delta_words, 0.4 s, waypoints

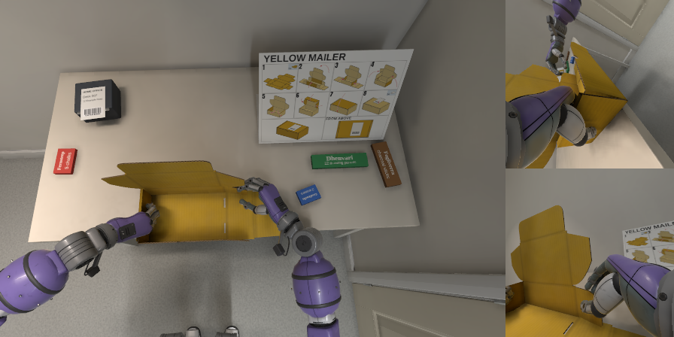R -19 839 201, -78 57 25, -8 -49 87, 22, tips 15 28 124, 21 65 125, 4 66 126, -12 66 122. L -308 885 151, -9 82 57, -99 -2 -13, 4, tips 14 -39 122, 20 -57 124, 4 -58 123, -13 -59 121. Base. Camera 1721, 1 95 32, 100 -1 0

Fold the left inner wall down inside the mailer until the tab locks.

R left 11 up 6 near 9 tipaway 12 ccw 10 tipright 8 close 1t500500500i500500500m500498499r500500500 L down 1 tipaway 0 close 4t503477489i500511495m501508496r501505498 B500500500
